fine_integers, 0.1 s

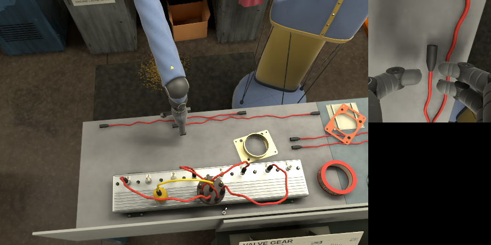R 704 -437 32, -3 -1 -100, -87 -50 3, 22, tips 0 -23 159, 15 21 160, -15 22 160. Base. Camera 1238 -183 1350, -38 -17 -91, -34 94 -3
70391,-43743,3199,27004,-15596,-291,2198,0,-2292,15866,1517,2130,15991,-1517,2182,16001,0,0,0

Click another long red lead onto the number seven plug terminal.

71144,-45236,855,26781,-15307,-591,1511,0,-2012,15865,1517,1667,15986,-1517,1688,15999,0,0,0
